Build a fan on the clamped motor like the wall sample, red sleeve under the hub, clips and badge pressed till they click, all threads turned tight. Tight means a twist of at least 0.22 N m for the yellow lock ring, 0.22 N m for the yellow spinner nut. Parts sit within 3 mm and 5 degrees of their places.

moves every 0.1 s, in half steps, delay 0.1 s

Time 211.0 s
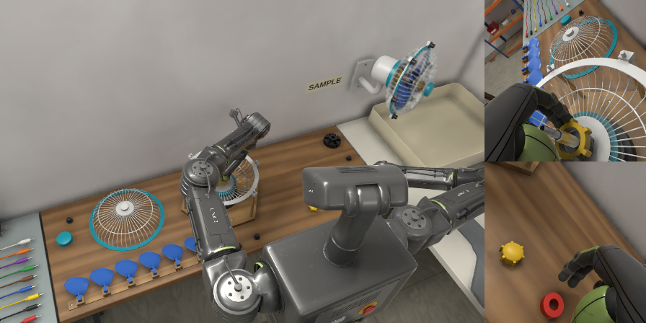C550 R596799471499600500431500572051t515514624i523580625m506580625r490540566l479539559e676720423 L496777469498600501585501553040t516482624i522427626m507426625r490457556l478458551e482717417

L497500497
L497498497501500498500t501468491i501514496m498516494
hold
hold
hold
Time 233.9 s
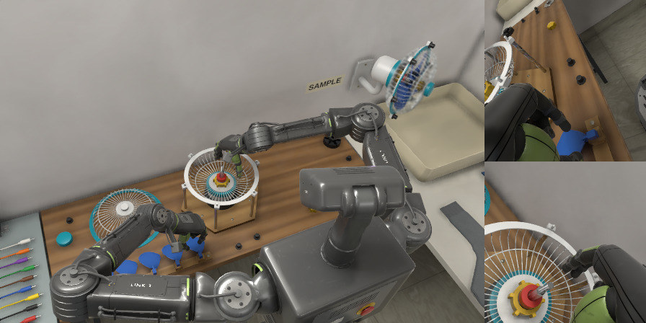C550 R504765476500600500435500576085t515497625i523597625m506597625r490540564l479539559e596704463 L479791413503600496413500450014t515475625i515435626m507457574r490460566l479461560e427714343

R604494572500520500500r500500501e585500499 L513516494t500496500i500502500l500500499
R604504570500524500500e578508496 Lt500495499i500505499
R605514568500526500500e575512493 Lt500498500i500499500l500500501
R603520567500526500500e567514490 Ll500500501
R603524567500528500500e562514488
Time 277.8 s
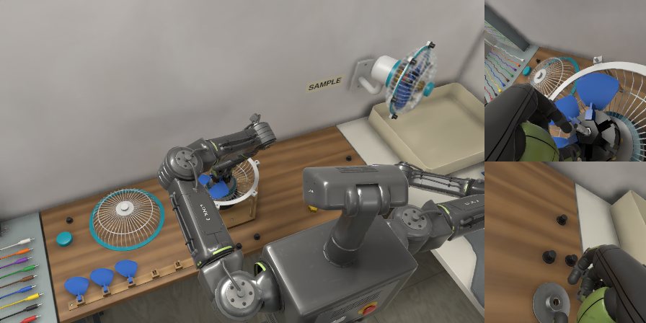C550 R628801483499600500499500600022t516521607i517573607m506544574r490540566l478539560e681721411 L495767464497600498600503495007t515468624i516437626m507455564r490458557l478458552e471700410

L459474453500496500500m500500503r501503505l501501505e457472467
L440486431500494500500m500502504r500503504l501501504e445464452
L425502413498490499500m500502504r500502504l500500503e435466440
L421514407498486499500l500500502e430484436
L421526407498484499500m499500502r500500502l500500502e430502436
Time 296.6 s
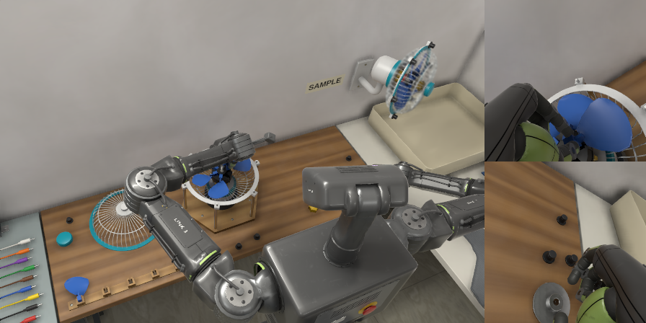C550 R628801483499600500499500600022t516521607i517573607m506544574r490540566l478539560e681721411 L501765473502600503544502410000t516464624i516444625m507455563r490457556l478458551e453705399

L499508497
L499508497
L499508497
L499510497
L499508497500498500500
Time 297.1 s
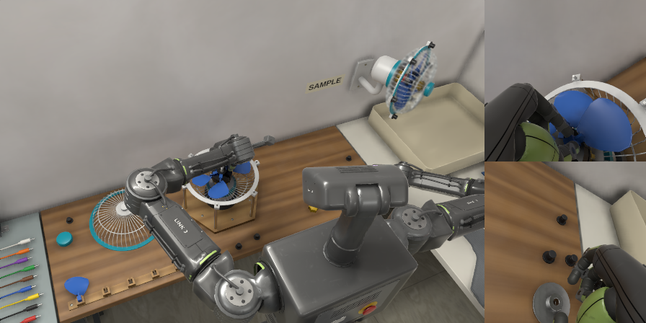C550 R628801483499600500499500600022t516521607i517573607m506544574r490540566l478539560e681721411 L501768473502600503544502410000t516464624i516444625m507455563r490457556l478458551e452707399

L499508497
L499506497
hold
hold
L499498497t501490497i501510497
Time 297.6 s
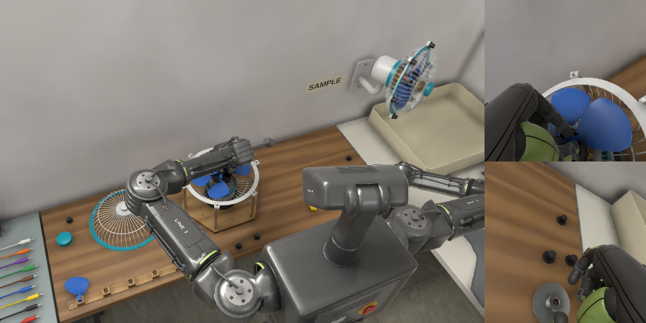C550 R628801483499600500499500600022t516521607i517573607m506544574r490540566l478539560e681721411 L501770472502600503545502411000t516464624i516444625m507455563r490457556l478458551e453708399

Lt500497499i500503499
L499496497t500501500i500499500
Lt500503500i500497500
Lt500504500i499496500
L499492497
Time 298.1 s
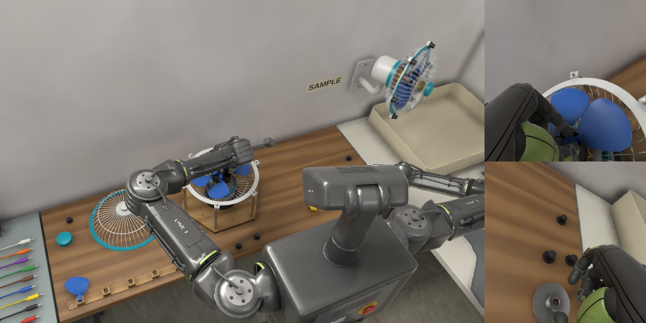C550 R628801483499600500499500600022t516521607i517573607m506544574r490540566l478539560e681721411 L501770472502600503545502411002t515466624i516442626m507455563r490457556l478458551e453708399

L499472497t500501500i499496500m500500502r500501502l500501501
L496450494500498500500r500503503l501502503
L485434488500494500500t500500501m500501507r500502506l501502506e495460485
L470432478500488500500m500501504r500500505l500500504
L448448462499478502500t500501500r500500503l500500502
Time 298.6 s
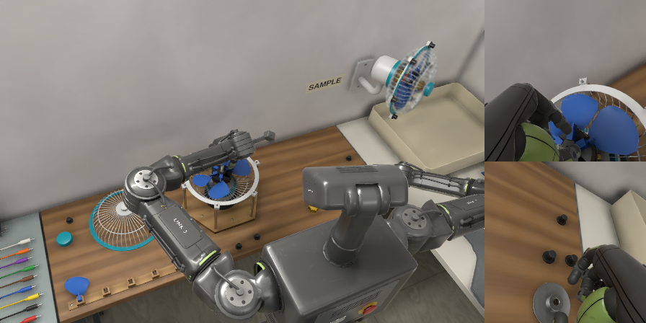C550 R628801483499600500499500600022t516521607i517573607m506544574r490540566l478539560e681721411 L500761472502600503546502411006t515468624i515438626m507456566r490459559l478460554e452703398

L429468449497470501500m499501504r500500502l500500502
L416492440497464501500r500500502e462492452
L410508431497460501500r500500502e460498447
L410522425497460501500m500500502r500500502l501500501e457506442
L412526421497462501500m500499502l501500501e457512437
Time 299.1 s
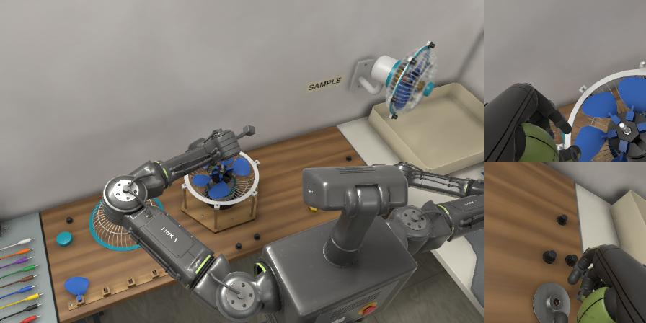C550 R628801482499600500499500600022t516521607i517573607m506544574r490540566l478539560e681721411 L481754458500600502569501428007t515469624i515437626m506458572r490459564l478460558e443699385

L414528420497464501500e461518437
L415532418497464501500r500501501e464520434
L419534419497466501500l500501501e469522433
L417534417497466501500e471526428
L417536417497466501500e473526422
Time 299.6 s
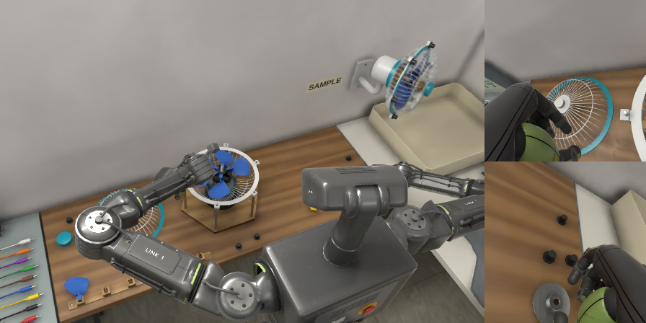C550 R628801483499600500499500600022t516521607i517573607m506544574r490540566l478539560e681721411 L458763437499600500589501455007t515469624i515437626m506457574r490460566l479460559e432703367

L417538417497466501500e479526422
L419536418497466501500e483528419
L419536418498466499500e490526422
L419536418496466499500
L419536418498466499500
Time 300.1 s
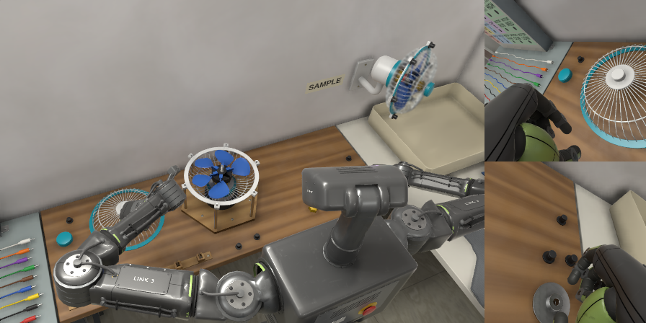C550 R628801482499600500499500600022t516521607i517573607m506544574r490540566l478539560e681720411 L439772417499600498598501483007t515469624i515437626m506457574r490460566l478461560e427711345

L420538416497466501500
L419536418497466501500
L419536418498466499500
L421538420498466499500
L424542421497468501500
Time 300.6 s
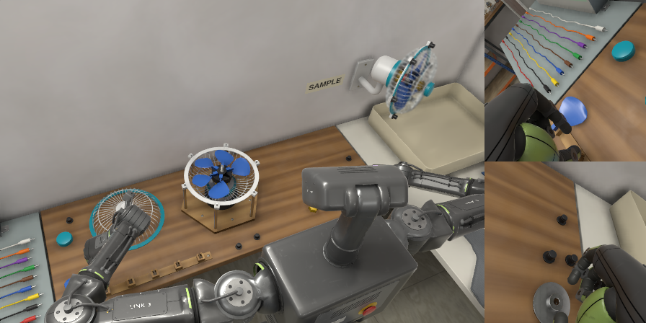C550 R628801482499600500499500600022t516521607i517573607m506544574r490540566l478539560e681720411 L415783392501600496598500517007t515469624i515437626m506457574r490460566l478461560e428717325

L429544425497470501500
L448544445498478499500
L469538468500486500500
L488522487
hold
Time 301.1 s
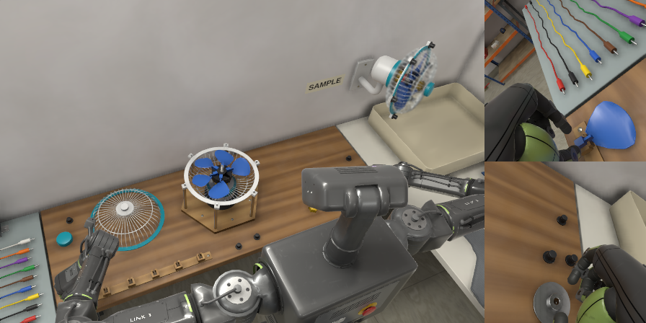C550 R628801482499600500499500600022t516521607i517573607m506544574r490540566l478539560e681720411 L400795375503600495592500540007t515469624i515437626m506457574r490460566l478461560e430719317

hold
hold
hold
hold
L501500503
L503500503
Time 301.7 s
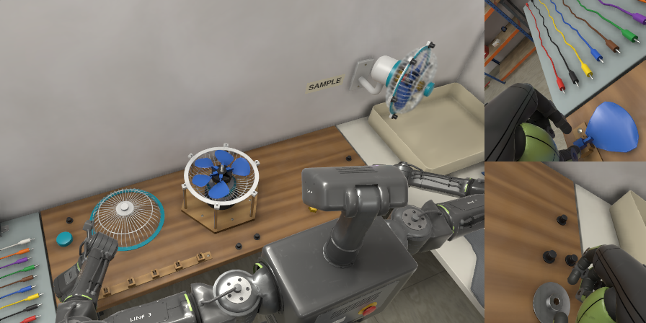C550 R628801482499600500499500600022t516521607i517573607m506544574r490540566l478539560e681720411 L399796375502600495592500540007t515469624i515437626m506457574r490460566l478461560e430719317

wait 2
L500498500
hold
L499508502
L501518503498498499500
L502520501
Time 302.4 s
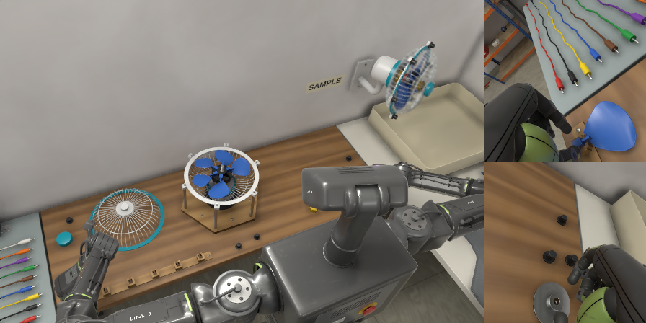C550 R628801482499600500499500600022t516521607i517573607m506544574r490540566l478539560e681720411 L399796375502600495592500540007t515469624i515437626m506457574r490460566l478461560e430719318

L502518501
L500512500
hold
hold
Lt500496500i501506500
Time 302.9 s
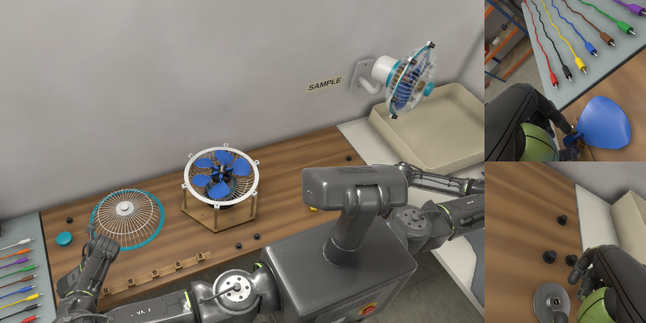C550 R628801482499600500499500600022t516521607i517573607m506544574r490540566l478539560e681720411 L399801376503600494591500541007t515469624i515437626m506457574r490460566l478461560e429720320

hold
L501500498t500496500i501506500
Lt500496500i501506500
Lt500496500i500501499
L502498501t500498499i501505498
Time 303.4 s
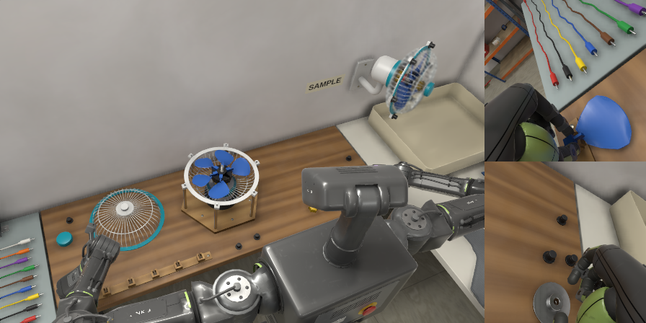C550 R628801482499600500499500600022t516521607i517573607m506544574r490540566l478539560e681720411 L399801375503600494591500541001t515465624i516443626m506457574r490460566l478461560e429720320

L502492501t500493497i501510496m500500498r500499498l501499498
L500484500t501488496i502515495m500500497r500500497
L500476500t501487495i502516494m500500497l501499497
L502472501m500500497r500500497
L507468505500506500500m500500497r500500497l500500498
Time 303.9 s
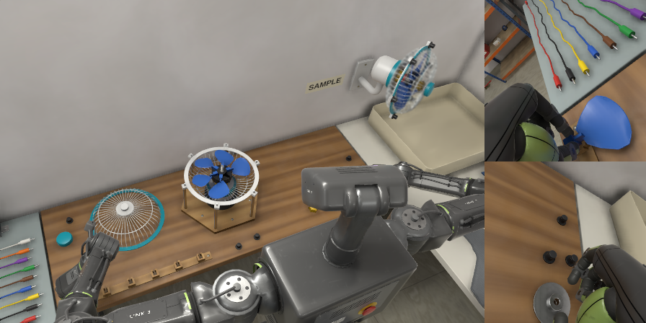C550 R628801482500600500499500600022t516521607i517573607m506544574r490540566l478539560e681720411 L400797376503600494591500541000t515464624i516445625m506457571r490460563l479460557e430719319

L517464512500512500500t501487496m500500497l500500498
L537458533502528501500m500500497r500500497l500500498
L559454549502544501500
L572456560500552500500m500500497r500499497l500499498
L577460564500556500500
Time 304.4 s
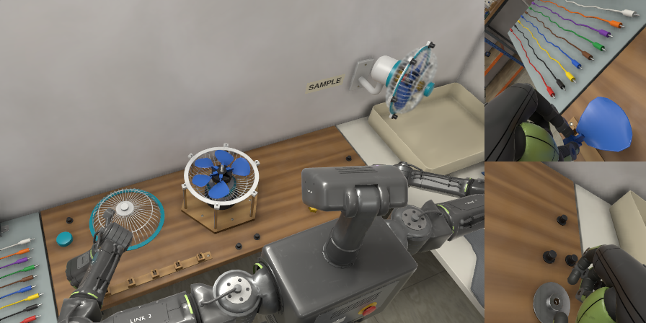C550 R628801482500600500499500600022t516521607i517573607m506544574r490540566l478539560e681720411 L409787384501600494599500517000t515464624i516445625m506456567r490460560l479460554e430719316

L579464565503558499500
L581464565503558499500m500499497r500499498l500499498
Re502500501 L579464565503558499500e493486531
Re502500501 L579466565501558498500e491482537
L581468565501556498500r500499499e492482540
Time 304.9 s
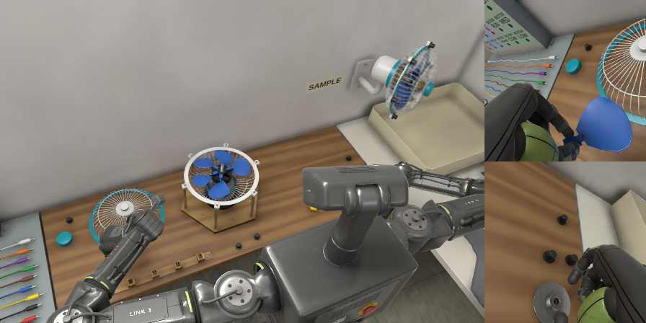C550 R628801482499600500499500600022t516521607i517573607m506544574r490540566l478539560e681720411 L430777402498600495593500463000t515464624i516445625m506455563r490459557l478458551e429717322

L581470564501556498500e493484544
L581468564503558499500e496478547
L581466564503558499500e497476550
L581468565501556498500
L581470565501556498500
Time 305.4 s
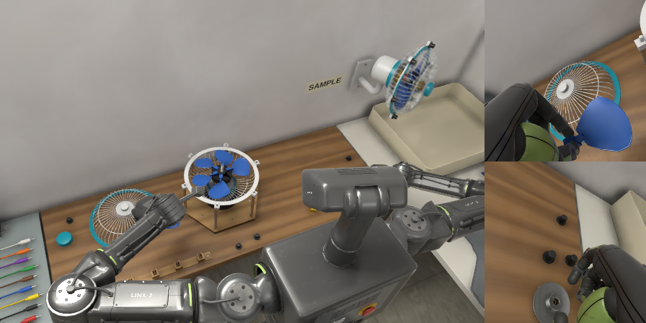C550 R628801482499600500499500600022t516521607i517573607m506544574r490540566l478539560e681721411 L452769420497600497561499421000t515464624i516445625m506455563r490458556l478458551e427711335

L580470567501558496500
L578470567501558496500
L578470567501558498500
L578472567501558498500e513476569
L577474568501558496500e520476573
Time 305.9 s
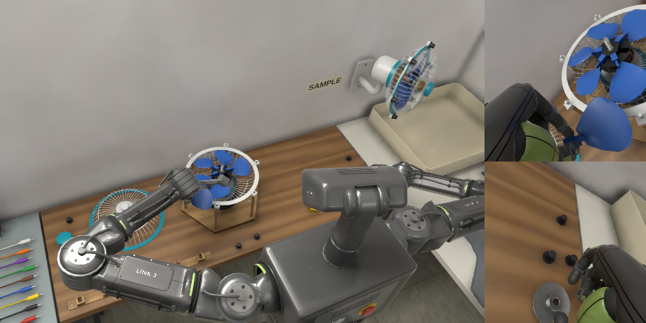C550 R628801482499600500499500600022t516521607i517573607m506544574r490540566l478539560e681722411 L473761438498600498512498401000t515464624i516445625m506455563r490458556l478458551e428705353

L574476572501558496500
L571480573501558498500
L571484575503558499500
L565498568503554499500
L555512558501548498500
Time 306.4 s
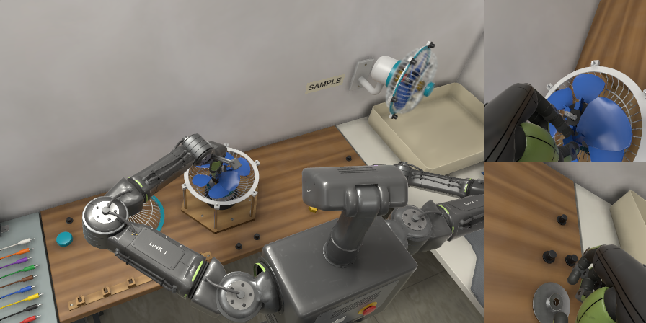C550 R628801483499600500499500600022t516521607i517573607m506544574r490540566l478539560e681721411 L494756459499600499459499409000t515464624i516445625m506455563r490458556l478458551e436702375

L535526538501532498500
L518534519501518498500
L504524506e508510513
hold
hold
